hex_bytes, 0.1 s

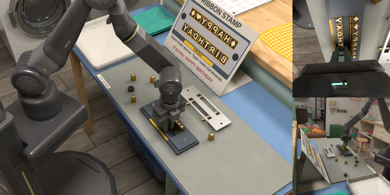R 71 1019 828, 0 100 0, 85 0 53, 15. Base. Camera 1072, -1 72 69, 100 1 0

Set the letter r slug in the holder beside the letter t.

800800800800800800C32800800800
